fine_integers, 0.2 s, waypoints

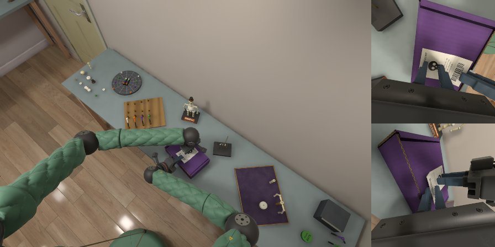R 709 110 93, 85 -16 -50, 49 -10 87, 10. L 785 96 87, 1 0 -100, -98 18 0, 27. Base. Camera 442 -145 1266, 35 28 -89, 62 -79 0
70854,10993,9281,17012,14045,8138,1005,78544,9643,8726,-20062,24119,-40,2705,0,0,0

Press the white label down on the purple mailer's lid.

68661,11214,10231,17032,14061,8123,1005,78486,9629,8262,-20086,24152,40,2763,-6,-2,1
